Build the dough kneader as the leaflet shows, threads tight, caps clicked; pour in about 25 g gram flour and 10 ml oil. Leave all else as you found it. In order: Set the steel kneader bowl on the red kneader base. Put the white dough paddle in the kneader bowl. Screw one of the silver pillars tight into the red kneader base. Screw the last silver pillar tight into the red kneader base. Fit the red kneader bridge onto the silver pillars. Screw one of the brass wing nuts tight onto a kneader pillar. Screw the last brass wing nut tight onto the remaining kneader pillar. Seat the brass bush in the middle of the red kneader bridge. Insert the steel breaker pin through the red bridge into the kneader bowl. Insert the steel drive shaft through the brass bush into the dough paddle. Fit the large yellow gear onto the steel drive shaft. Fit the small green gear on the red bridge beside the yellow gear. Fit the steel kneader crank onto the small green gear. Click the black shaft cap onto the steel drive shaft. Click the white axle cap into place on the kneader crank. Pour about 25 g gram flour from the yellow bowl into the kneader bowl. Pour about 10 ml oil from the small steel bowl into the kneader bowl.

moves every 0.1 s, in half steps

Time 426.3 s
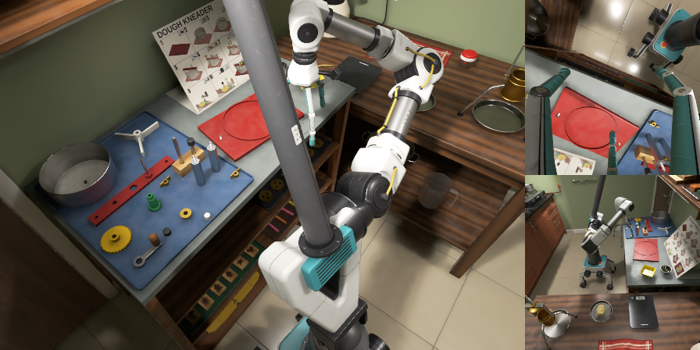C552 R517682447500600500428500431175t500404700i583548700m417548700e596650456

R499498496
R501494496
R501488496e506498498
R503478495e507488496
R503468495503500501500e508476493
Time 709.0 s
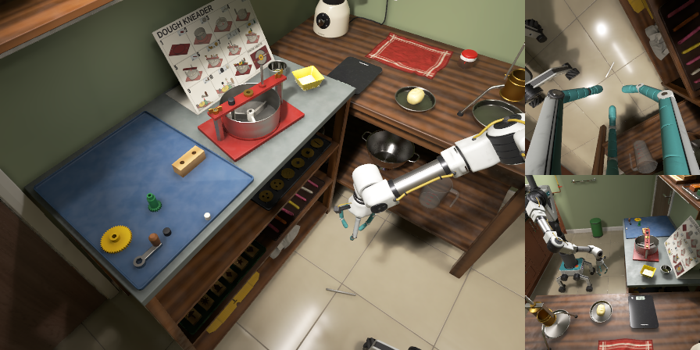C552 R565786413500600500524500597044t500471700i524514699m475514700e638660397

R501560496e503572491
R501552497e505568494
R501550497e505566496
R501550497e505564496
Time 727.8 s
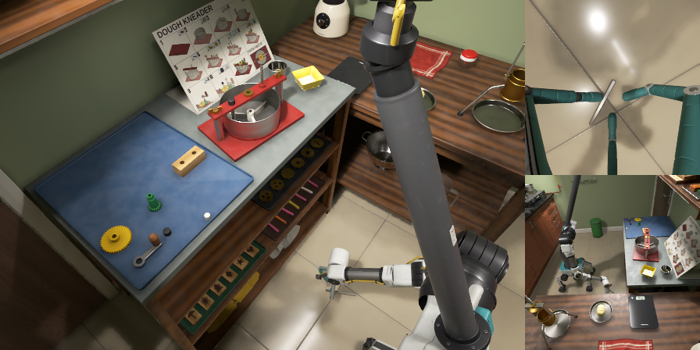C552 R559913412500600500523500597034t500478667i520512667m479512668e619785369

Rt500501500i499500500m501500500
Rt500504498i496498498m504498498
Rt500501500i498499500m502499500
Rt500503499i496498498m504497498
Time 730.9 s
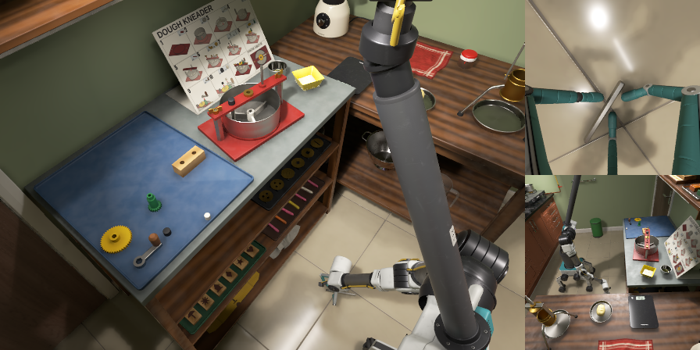C552 R563929411500600501520499598034t500477667i520512668m480512668e604786368

hold
R499500498
hold
Rt500499501
hold
Rt500499502
hold
Rt500504501i496497500m504497500
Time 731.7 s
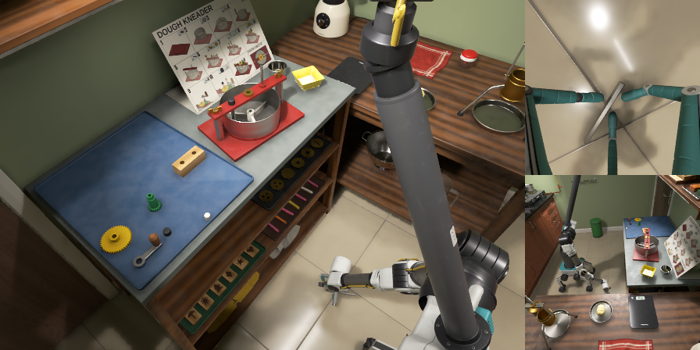C552 R563929411500600500520500598033t500477667i520512668m480512668e603786368

hold
Rt500504501i496497500m504497500
Rt500504501i496498500m505498500
Rt500504501i496498500m505498500
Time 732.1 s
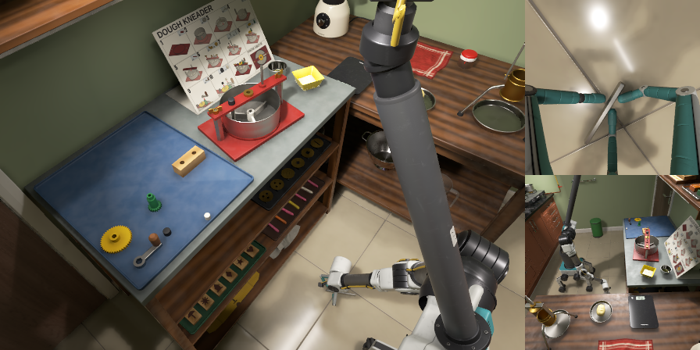C552 R563929410500600500520500598021t500481667i514508667m486508668e604786368

Rt500504501i496498500m505498500
Rt500504501i496498500m504497500
Rt500504501i496498500m504497500
Rt500500501i496498500m504497500
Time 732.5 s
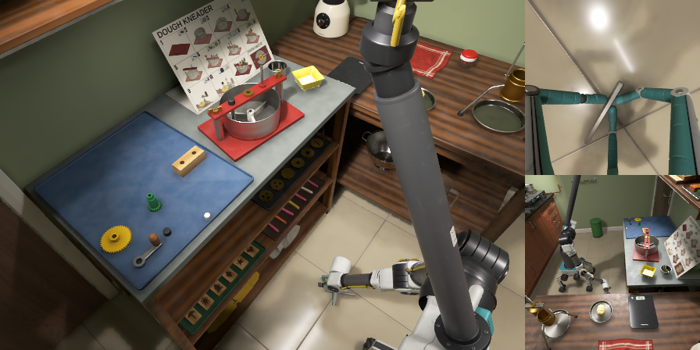C552 R562929410500600500520500598013t500484667i510506668m491506668e603786368

Rt500499500i496497500m505497499
Ri501500500m505497499
Rm504497500
Rt500501500i498499499m501499499
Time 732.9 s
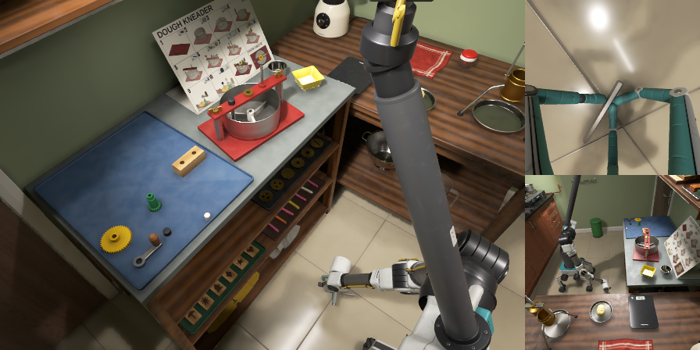C552 R562929411500600501520499598010t500482667i509505668m496504668e603786368

Rt500504499i494496497m503497497
Ri494496497
Rt500504499
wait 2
R502496499
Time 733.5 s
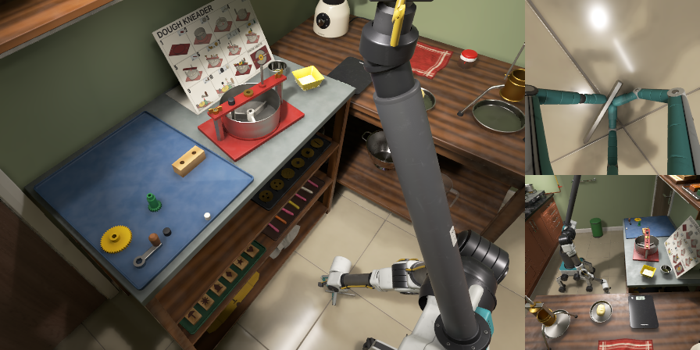C552 R562929411500600501520499598007t500482666i506503667m495503667e603786368

R502490499
R502484499e519500507
R502480499i496498498
R502476499i495498498m504498498
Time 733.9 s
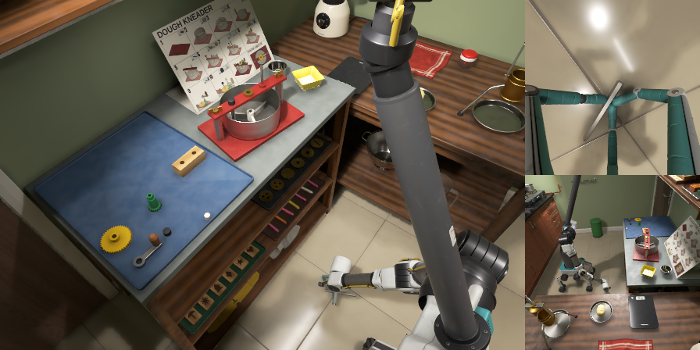C552 R563928411500600501520499598006t500483667i506503666m495503667e606786368

R499474498
R502472499
R500472500t500504498m504497497
R500474500t500504499
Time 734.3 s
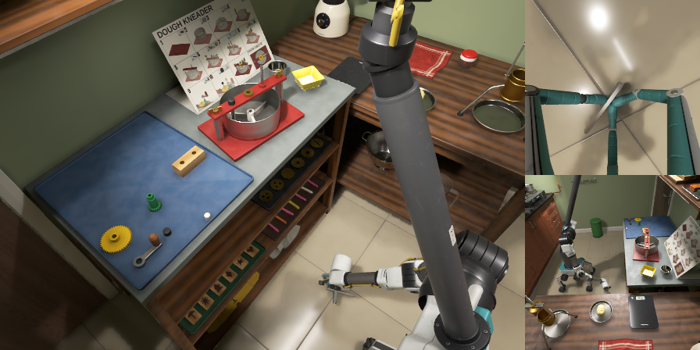C552 R563924411500600501520499598006t500484667i505503667m495503667e612786368

R501480497
R502486499
R502490499
hold
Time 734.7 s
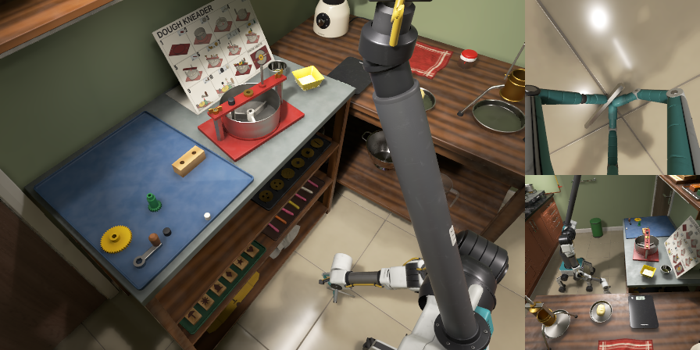C552 R563922411500600501520499598006t500484667i505503667m495503667e615785368

hold
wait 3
R500494500
R502490499
R506484498
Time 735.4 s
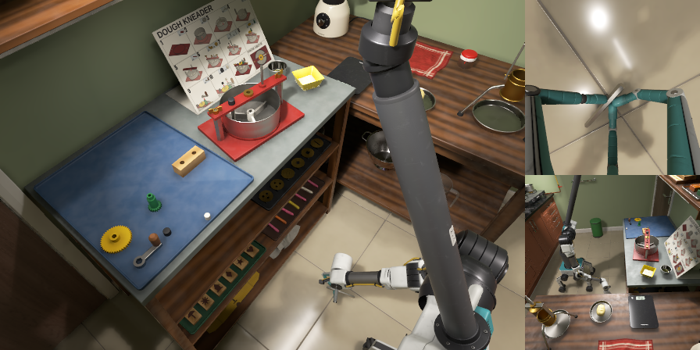C552 R563921411500600501520499598006t500484667i505503667m495503667e615785368

R510476497
R511470496
R513466496t500504498i495497497m505497497
R519466494t500505498i494496497m506496497
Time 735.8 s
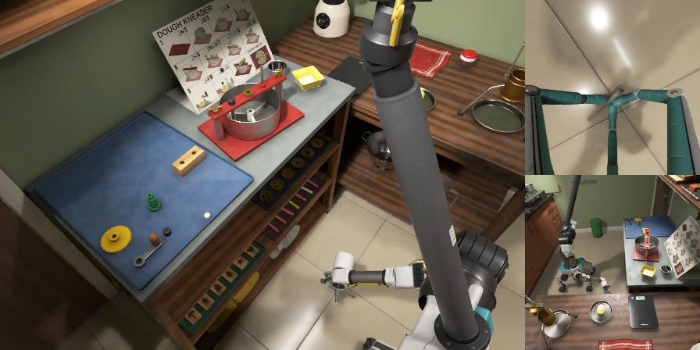C552 R564918410500600501520499598005t500484667i505504667m495503667e621785368

R521464493t500505497i493495496m507496496
R525466492t500506497m507496495
R525468494
R525472492
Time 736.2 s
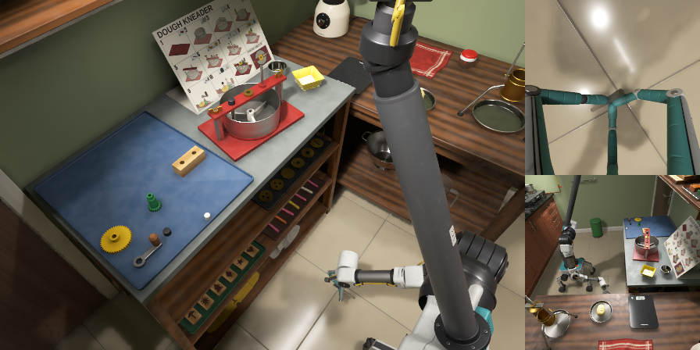C552 R568913409500600501520499598004t500485666i505504667m496502667e629784367

R521476493
R517482495
R511488494
hold
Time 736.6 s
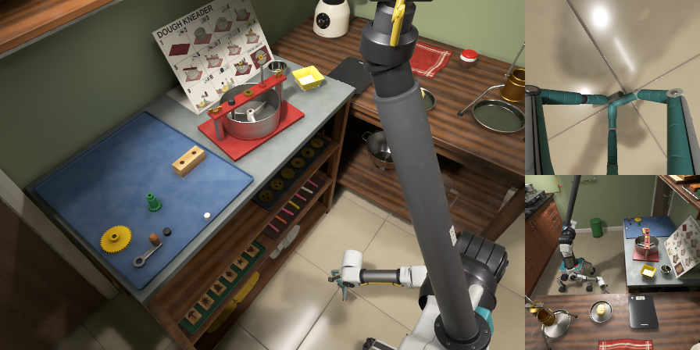C552 R572909408500600501520499598004t500485666i505504667m496502667e634782367

R502494499
hold
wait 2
R504496499
R506494498t500505498i492495495m507496495
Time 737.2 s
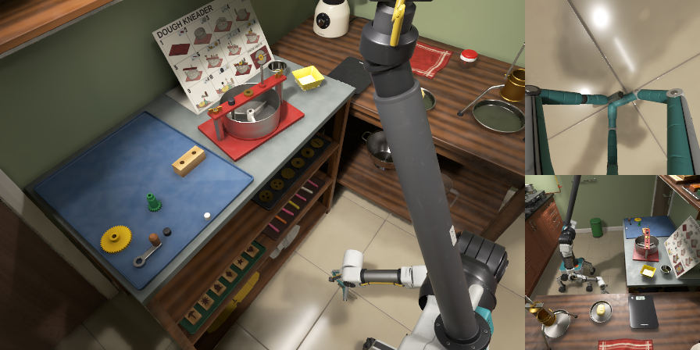C552 R572909408500600501520499598004t500485666i505504667m496502667e634782367

R513490496
R517484495
R527482492t500504498i492496496m508498496e531488505
R531482490t500503499i492497497m509498496
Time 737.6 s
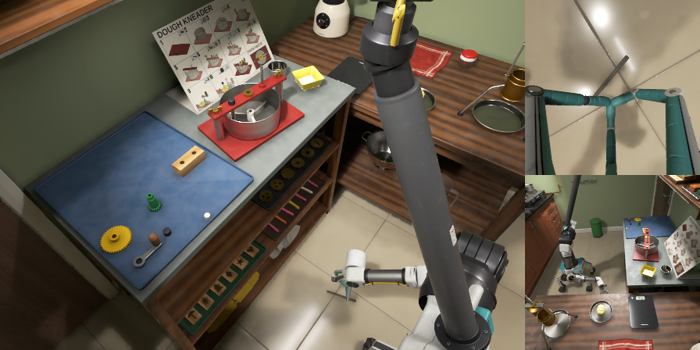C552 R575907407500600501520499598000t500490665i504501666m496499666e637781367

R536482487t500502503i498500502m502502501
R539484485
R539486485t500503501
R538490488t500505500
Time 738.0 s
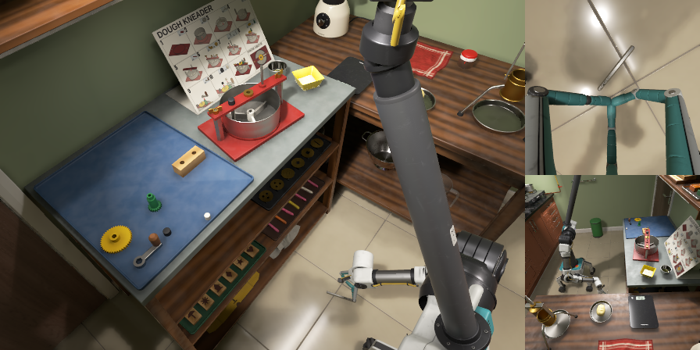C552 R581905405500600501520499598000t500492668i504502668m495501669e644779366

R527492492t500505500
Rt500505500i498499499
Rt500503498i495497497m506498497
Rt500503497m506497496
hold
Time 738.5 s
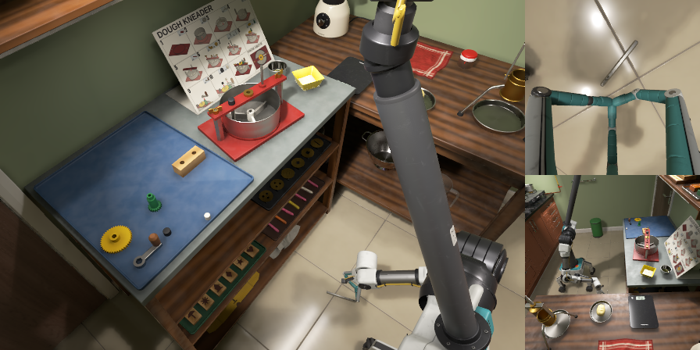C552 R584904404500600501520499598000t500494668i504503669m495502669e647777365

R492504500500502500500t500499498i499499497m502499497
R481514500500504500500t500491500i508504499m493505499
R465528501500508500500t500485500i515508499m485509499
R450540501500512500500t500486501i515508501m485509500
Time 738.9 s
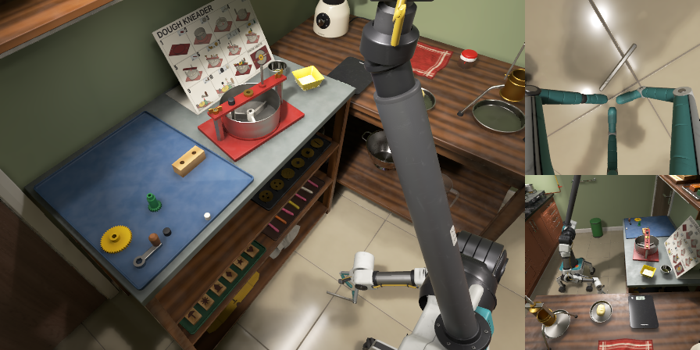C552 R581908404500600500523500597023t500481668i515508667m484509668e644779365

R440548504500514500500i508505500m492505500
R438550503500514500500
R439550505500514500500
R440550504500514500500
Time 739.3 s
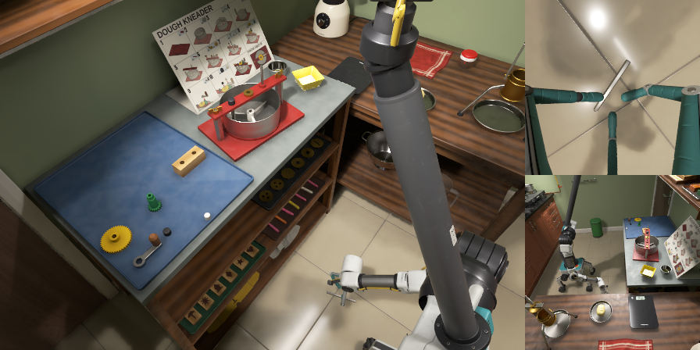C552 R570916405500600500531500595034t500477668i520512667m480512668e630784364

R451546503
R466542500500506500500
R483538499
R494534500503502501500
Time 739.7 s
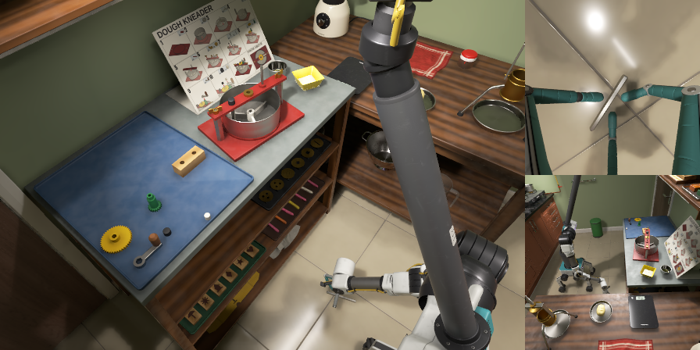C552 R565924405500600499534501594034t500477668i520512667m480512668e616787364

R498524501
R503514501
R500504500
R500500500500500500500
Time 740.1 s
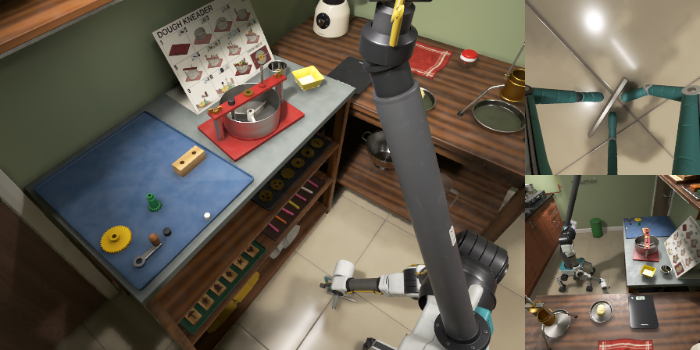C552 R565927405500600500534500594034t500477668i520512667m480512668e612787364

hold
hold
hold
R498502501
R495506504
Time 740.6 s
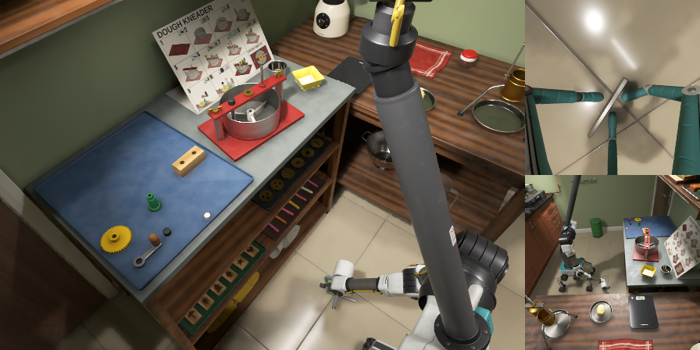C552 R565928405500600500534500594034t500477668i520512667m480512668e611787364

R492510502
R496510501
R498506501
hold
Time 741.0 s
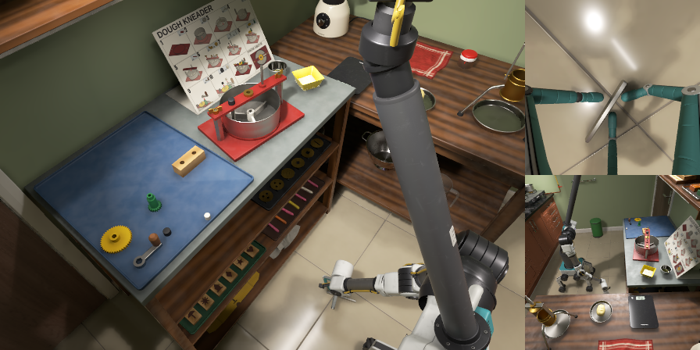C552 R564929406500600500534500594034t500477667i520512667m480512668e608787364

hold
hold
Rt500502501i498499500m502499500
Rt500508501i493496500m507496500
Rt500501500i498499499m502499499
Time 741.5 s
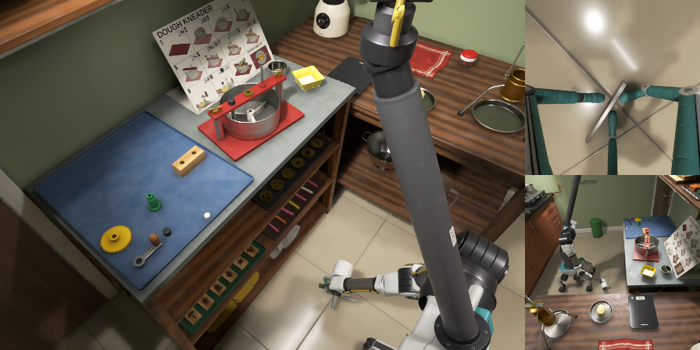C552 R564929406500600500534500594024t500481667i516509667m484509668e607787364

Rt500507497i492495496m508495496
Rt500512494i487492493m513492492
Rt500513494i486492493m514492493
Rt500509496i491495496m509494496
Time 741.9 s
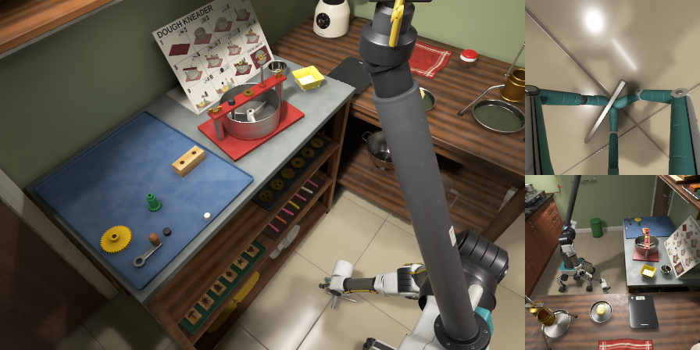C552 R564930406500600500534500594007t500487664i506506663m494506663e607787364

Rt500506499i497496500m503496500
Rt500503501i501498502m499498502
Rt500501501i503499502m498499502
Rt500502500
hold
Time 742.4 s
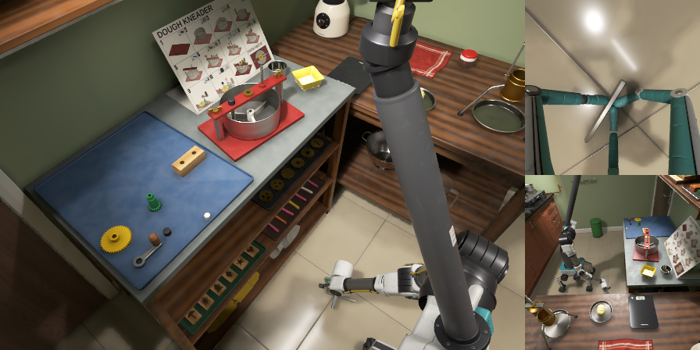C552 R564929406500600500534500594008t500486666i507506665m494506665e607787364

hold
R501496497
R501492497i501499500
R502486499
R502480499t500504499i499498500m500497500
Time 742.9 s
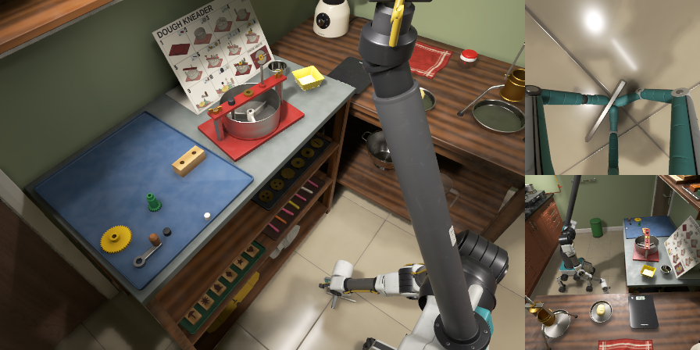C552 R564929406500600500534500594010t500486666i508506665m493506665e608787364

R500474500
R500472500m501497499
R500472500i498497499
R502472499t500503499i500498500m500498499
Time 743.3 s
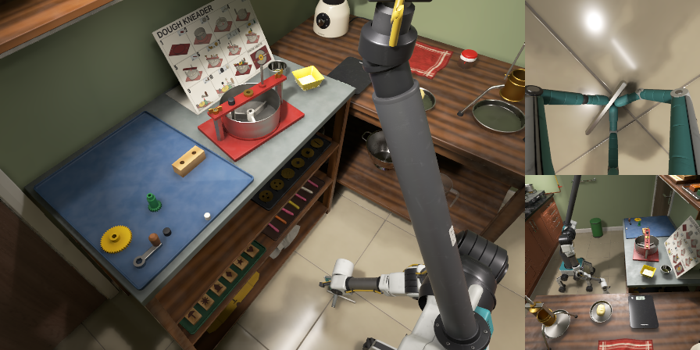C552 R564925406500600500534500594009t500487667i507506666m493506667e613787364

R500476500t500502499
R502482499t500502500i502499501m499499500
R500486500t500501500m498500501
Re500498508
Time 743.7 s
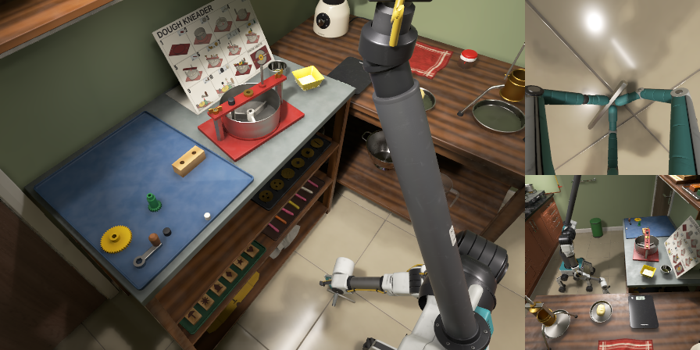C552 R564922406500600500534500594010t500487667i509507667m492505666e616787363

hold
Rt500500501i500500499
hold
Rm499500500
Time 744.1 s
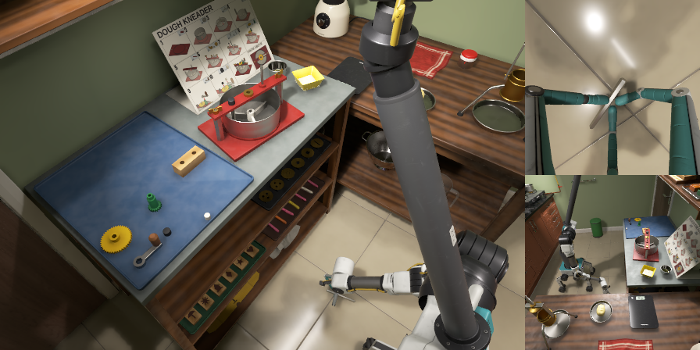C552 R564922406500600500534500594011t500487668i509507667m491506667e617786364

Ri502500501m498501501
hold
hold
R510500497t500495500i505503501m495503500
R519504494t500491500i508504501m492504500
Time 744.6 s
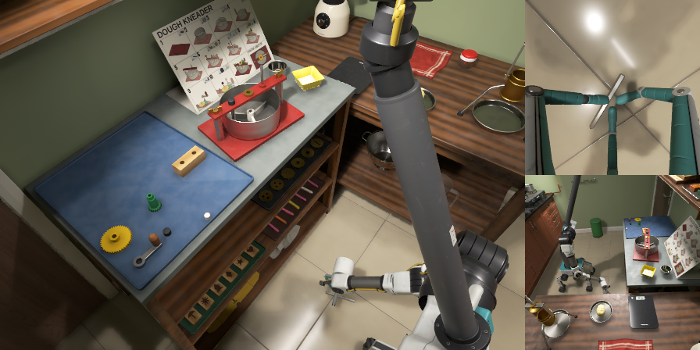C552 R564922406500600500534500594013t500487668i511506667m489506668e617786364

R529510491i506504500
R531514490m497502500
R526518490
R517518495
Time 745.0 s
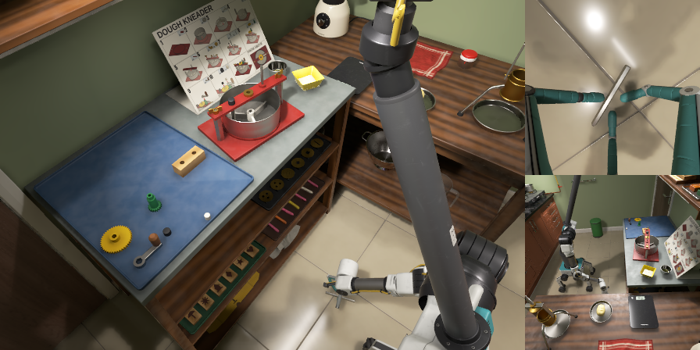C552 R569924405500600500534500594030t500478668i518511668m481511668e619786363

R507518496
R502518499
R500518500
R502516499
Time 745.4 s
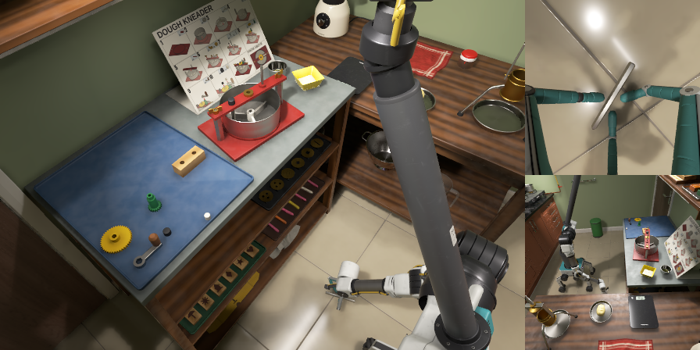C552 R570928404500600500534500594030t500478668i518511668m482511668e616787363

hold
hold
R502500499
hold
hold
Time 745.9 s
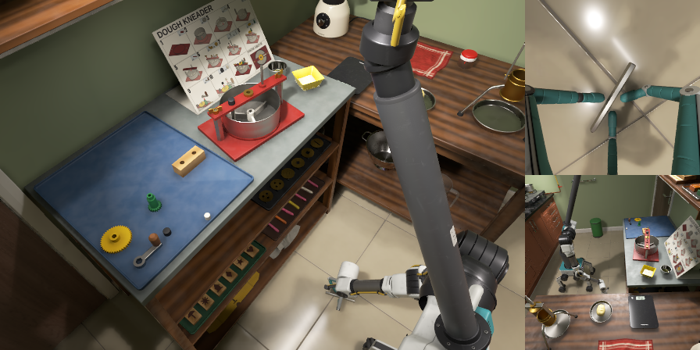C552 R569929404500600500534500594030t500479667i518511668m482511668e614787363

hold
Rt500504501i496497500m505497500
hold
Rt500505500i496497500m505497500
Rt500505500i496497500m505497500
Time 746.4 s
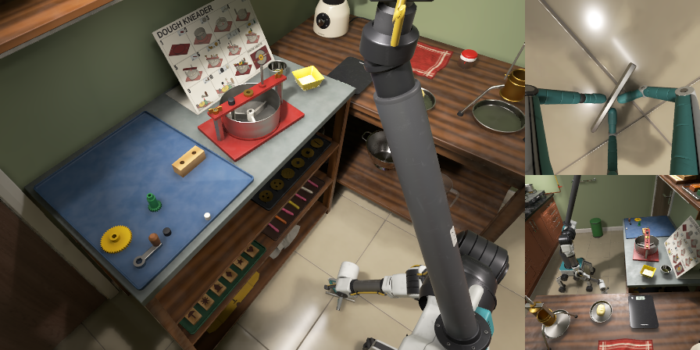C552 R569929404500600500534500594019t500483667i514508667m487507668e614787363

Rt500505500i496498500m505497500
Rt500504501i496498500m505497500
Rt500499500i496498500m505497499
Ri496497500m505497499
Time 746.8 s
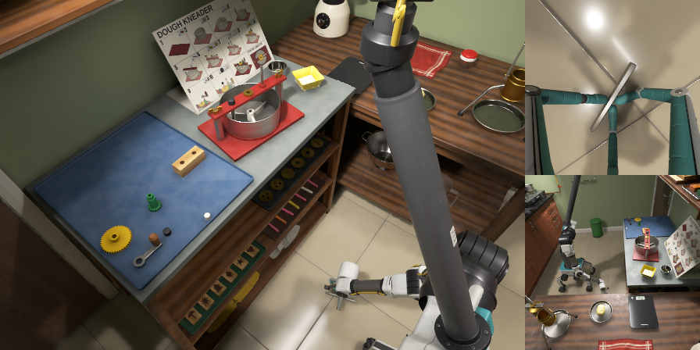C552 R570929404500600500534500594011t500484667i509505668m492505668e614787363

Ri496497500m505496499
Ri496497500m504497500
Rt500500501i495497500m504497500
Rt500501500i498499499m501498499
Rt500504498i496498496m504497496
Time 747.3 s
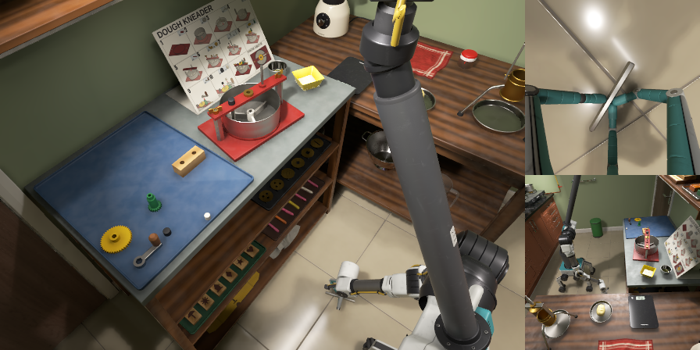C552 R570929404500600500534500594008t500482667i506504668m495503668e614787363

Rm505497496
Rt500504498i495497497
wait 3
R499494498
R499488498
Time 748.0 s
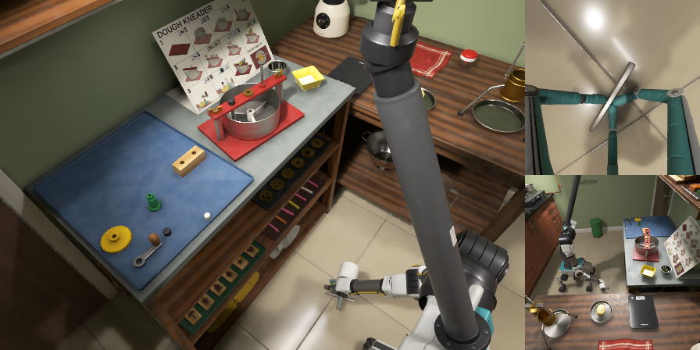C552 R570929404500600500534500594007t500483666i506504667m495503667e614787363

R499482498
R500476500
R502474499
R501472502
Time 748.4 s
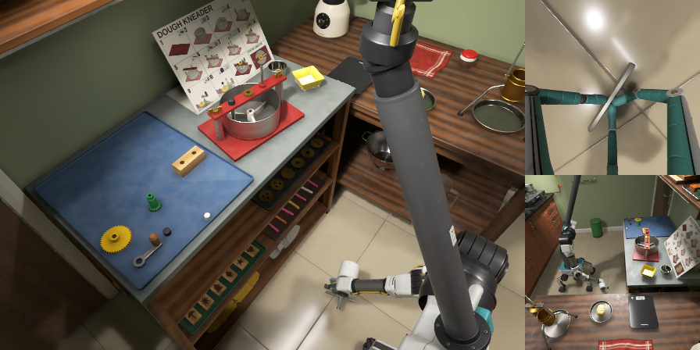C552 R569926404500600500534500594006t500484666i506503667m495503667e617787363

R502472499
R500472500
R499476498
R500480500
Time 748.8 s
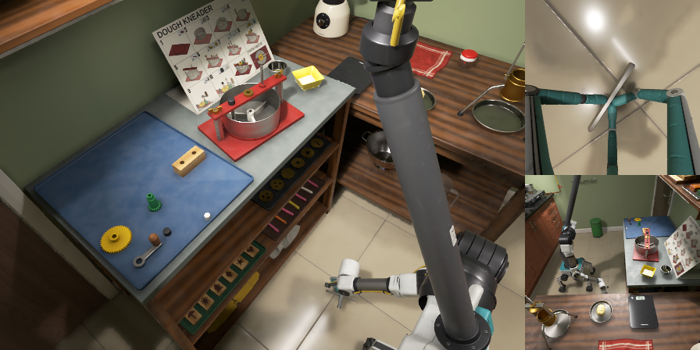C552 R570922404500600500534500594006t500484666i506503667m495503667e622786362

hold
hold
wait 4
R500488500
R499478503
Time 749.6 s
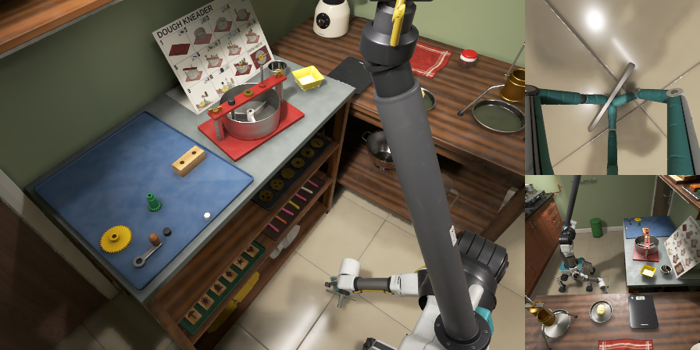C552 R570921404500600500534500594006t500484666i506503667m495503667e623786362

R497460505e526492511
R496444508
R494428508
R495420510
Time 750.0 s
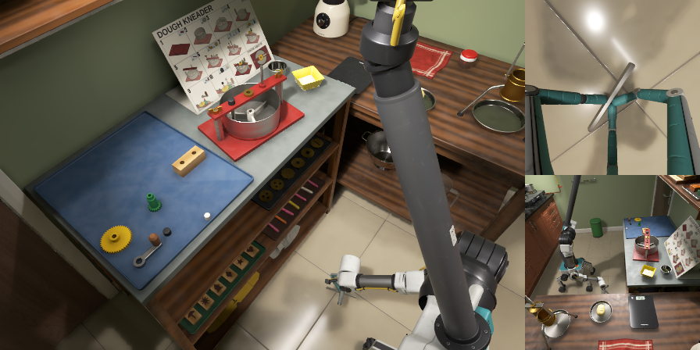C552 R569913405500600500534500594006t500484666i506503667m495503667e629785363

R493416511
R493416511
R493416511
R493416511e531484519
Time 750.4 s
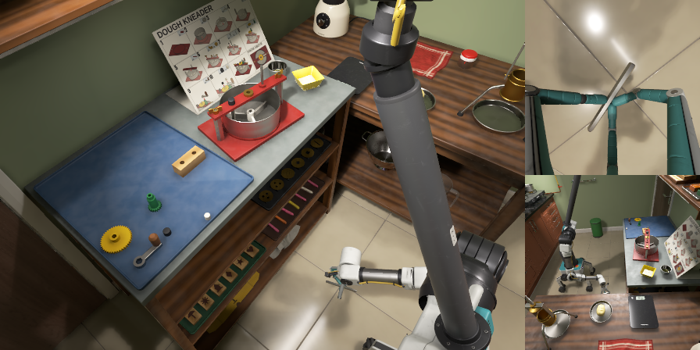C552 R568902407500600500534500594006t500484666i506503667m495503667e636782364

R493416511
R493414513
R493414513
R495416512
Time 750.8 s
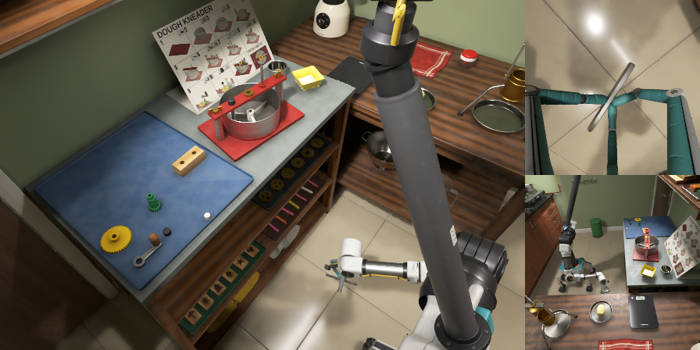C552 R567888409500600500534500594006t500484666i506503667m495503667e641779367

R495420510
R495426510
R494440508
R495456506
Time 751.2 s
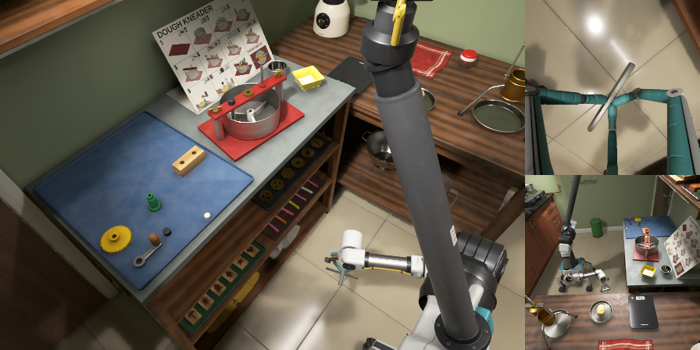C552 R566874411500600500534500594006t500484666i506503667m495503667e644777369

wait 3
R500496500
hold
hold
R500494500
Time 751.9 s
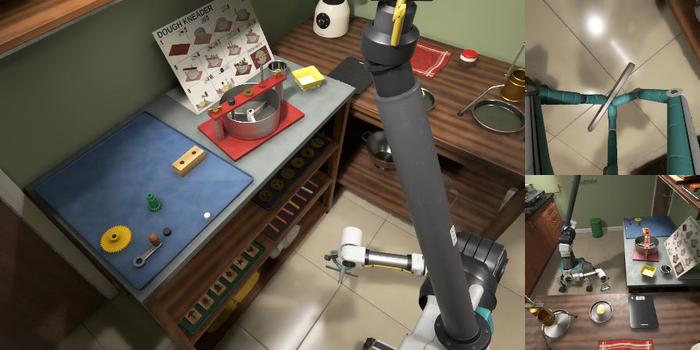C552 R565871411500600500534500594006t500484666i506503667m495503667e645777370

R498488501
R498480501e494492495
R496470501e490484488
R496462501e488476483
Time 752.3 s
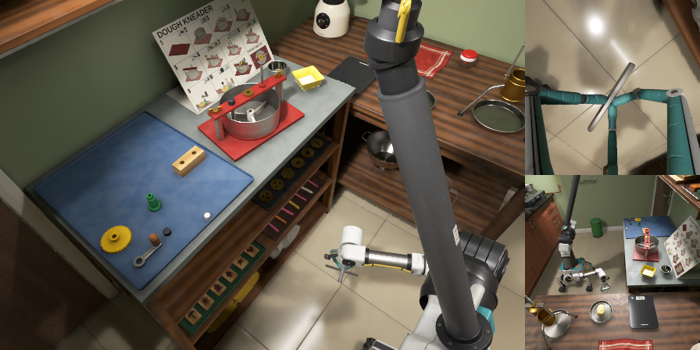C552 R565869412500600500534500594006t500484666i506503667m495503667e644776369

R498454501501500502500e488470483
R498448501e490464482
R498438501e491458484
R498432501502500499500e489456485
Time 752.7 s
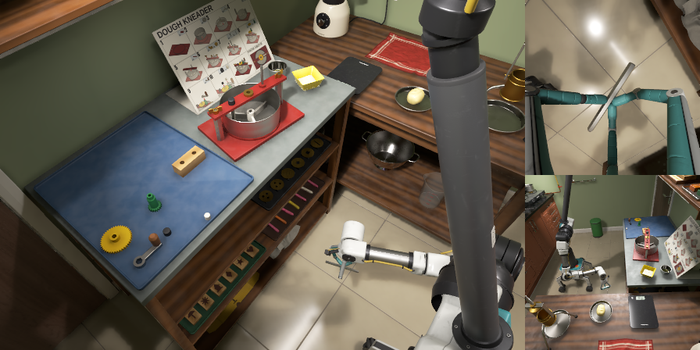C552 R564861412499600500534500594006t500484666i506503667m495503667e643770366

R500434500e489454485
R500436500e489452487
R499438498e489450487
R499440498e490450488
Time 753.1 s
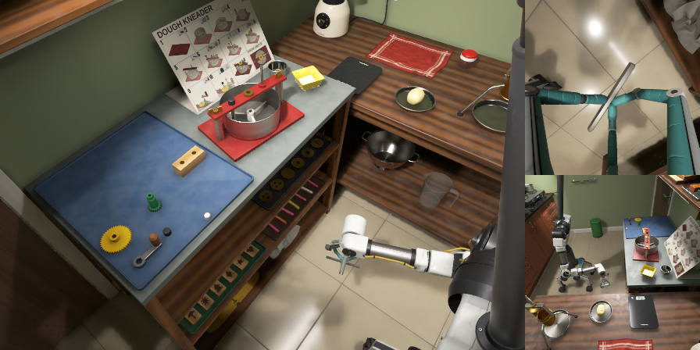C552 R564850413499600501534499594006t500484666i506503667m495503667e642763363

R499442498e490450488
R500442500e491450490
R500444500e491450490
R500446500e491450490
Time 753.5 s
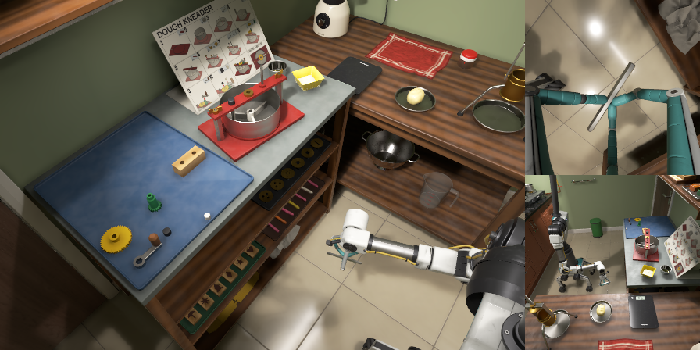C552 R564841413499600501534499594006t500484666i506503667m495503667e640754361

R501444497e493450490
R501444497e493448492
R501444497e493448492
R501446497e491448492
